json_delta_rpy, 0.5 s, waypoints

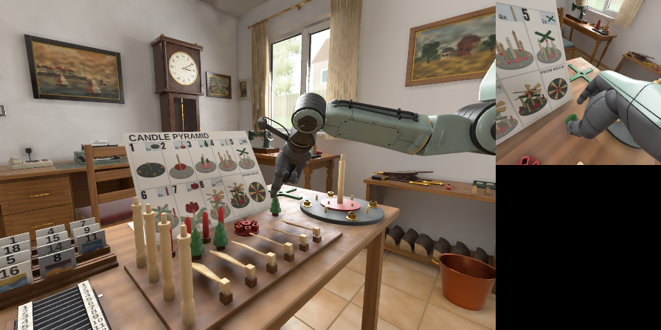R 492 407 96, 22 27 -94, 77 -64 0, 29, tips 19 23 148, 20 90 150, 8 52 89, -14 48 80. Camera -105 724 273, 92 -35 -16, -35 -94 -1

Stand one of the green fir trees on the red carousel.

{"arm": {"position": {"x": 0.2, "y": 0.3, "z": -38.1}, "rotation": {"roll": 0.1, "pitch": 0.1, "yaw": 0.2}, "grip": 0.18, "thumb": {"thumb_x": 0.1, "thumb_y": 6.5, "thumb_z": 0.0}, "index": {"index_x": 0.1, "index_y": -6.3, "index_z": 0.0}, "middle": {"middle_x": 0.0, "middle_y": 0.3, "middle_z": -0.1}, "ring": {"ring_x": 0.0, "ring_y": 0.0, "ring_z": 0.1}}}
